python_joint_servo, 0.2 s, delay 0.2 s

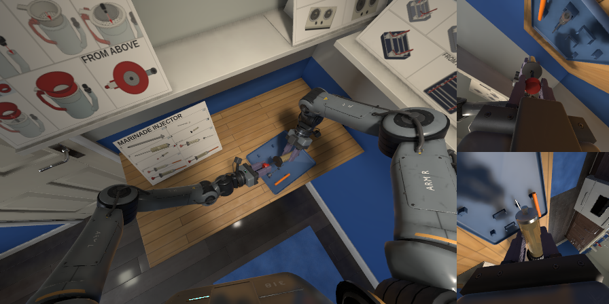R joints 81 37 -122 62 -74 42 6, 429 -327 147, -49 32 -81, -86 -32 39, 32. L joints 50 14 -114 84 26 -2 -95, 391 -204 166, 30 -93 -19, 79 36 -50, 31. Torso joints 785. Base. Head -9 69. Camera 215 -8 872, 36 -5 -93, -15 -99 0
right.servo_j([1.422, 0.647, -2.135, 1.076, -1.286, 0.728, 0.104])
right.gripper.move(0.032)
left.servo_j([0.872, 0.238, -1.983, 1.469, 0.453, -0.032, -1.659])
left.gripper.move(0.031)
torso.move(0.785)
base.move(0.000, 0.000, 0.000)
head.move(-0.149, 1.202)

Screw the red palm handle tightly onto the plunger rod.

right.servo_j([1.417, 0.644, -2.125, 1.088, -1.283, 0.743, 0.104])
right.gripper.move(0.000)
left.servo_j([1.016, 0.125, -2.222, 1.420, 0.631, -0.120, -2.316])
left.gripper.move(0.000)
head.move(-0.148, 1.201)
